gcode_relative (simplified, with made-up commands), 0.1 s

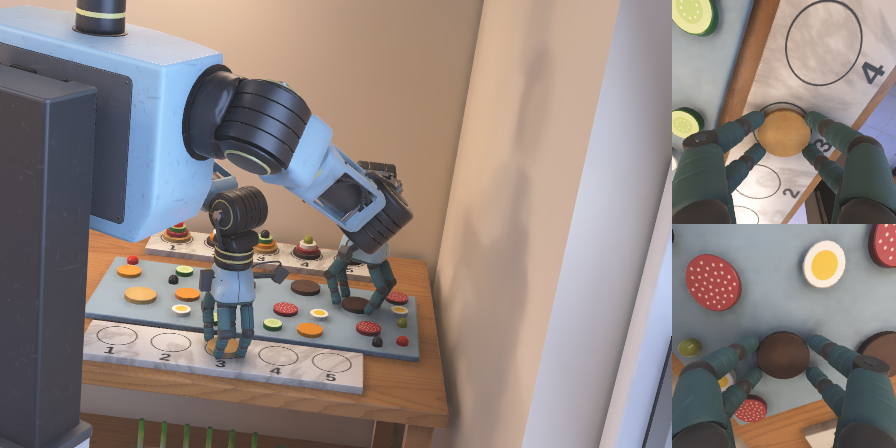R 571 -185 29, 0 0 -100, 0 100 0, 46, tips 19 -32 131, 19 31 131, -19 31 131, -19 -31 131. L 281 -94 29, 0 0 -100, -66 -75 0, 37, tips 19 27 131, 19 -26 131, -19 -27 131, -19 27 131. Base. Camera -997 -836 804, 85 39 -35, 45 -88 13

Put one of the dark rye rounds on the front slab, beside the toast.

T1 G91 G1 X0.0 Y0.0 Z0.0 A0.1 B0.1 C0.0 S37.1
T2 G91 G1 X-0.2 Y0.0 Z0.3 A0.0 B0.0 C0.0 S33.6
